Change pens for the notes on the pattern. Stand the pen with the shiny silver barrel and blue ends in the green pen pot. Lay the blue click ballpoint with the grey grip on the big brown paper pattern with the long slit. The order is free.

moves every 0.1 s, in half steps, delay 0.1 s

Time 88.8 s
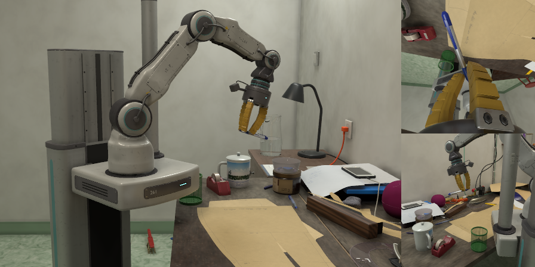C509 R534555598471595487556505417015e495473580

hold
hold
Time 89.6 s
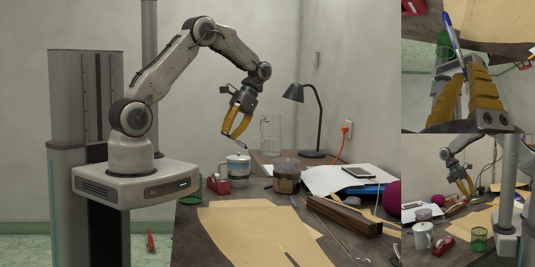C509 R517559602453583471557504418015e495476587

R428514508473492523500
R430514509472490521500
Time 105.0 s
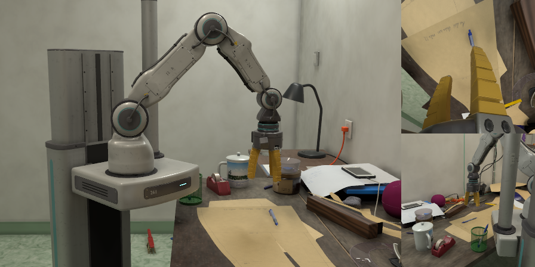C509 R548587570500600500600500498071e503476565

hold
hold
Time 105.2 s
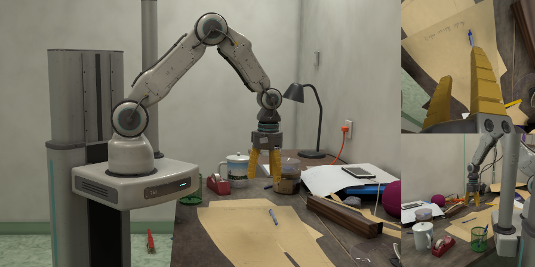C509 R548587570500600500600500498071e503477565

hold
hold
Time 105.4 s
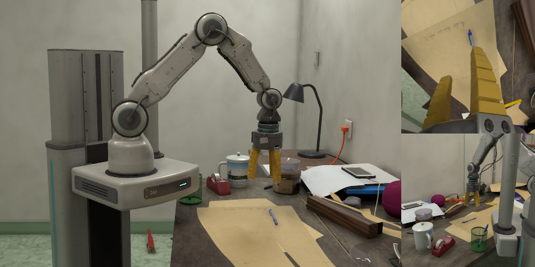C509 R548587570500600500600500498071e503477565

hold
hold
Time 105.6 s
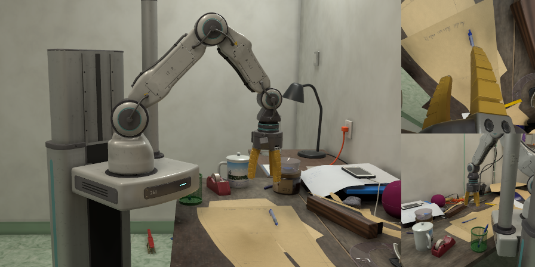C509 R548587570500600500600500498071e503477565

hold
hold
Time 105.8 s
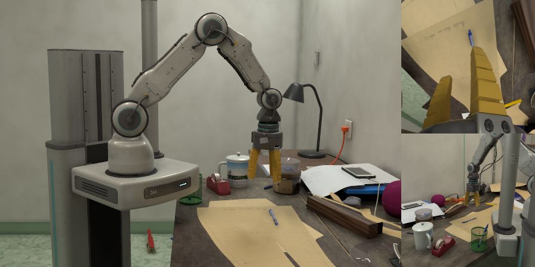C509 R548587570500600500600500498071e503477565

hold
hold
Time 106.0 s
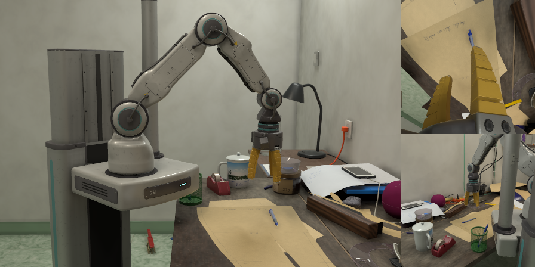C509 R548587570500600500600500498071e503477565

hold
hold
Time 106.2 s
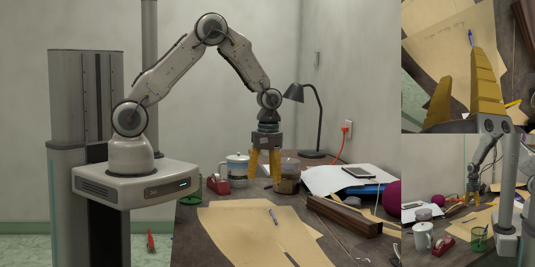C509 R548587570500600500600500498071e503477565

hold
hold
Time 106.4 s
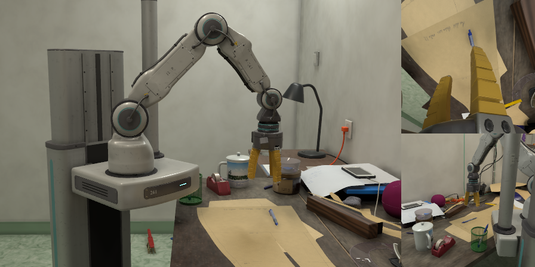C509 R548587570500600500600500498071e503477565

done
